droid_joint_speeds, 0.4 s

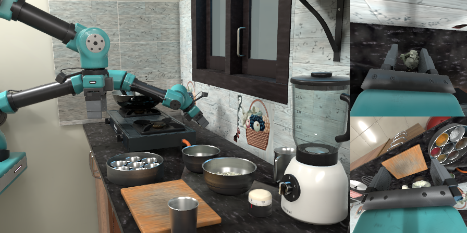R joints -7 19 103 -22 63 18, 562 -307 277, 0 0 -100, 0 100 0, 94. L joints 4 67 45 -39 28 -155, 956 365 77, 64 10 -76, 14 -99 0, 48. Camera 725 -1323 465, 6 98 -20, 100 -6 -2

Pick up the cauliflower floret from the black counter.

[0.00, 0.00, 0.00, 0.00, 0.00, 0.00, 0.00, -0.01, -0.05, 0.07, -0.03, -0.01, 0.04, 0.49]
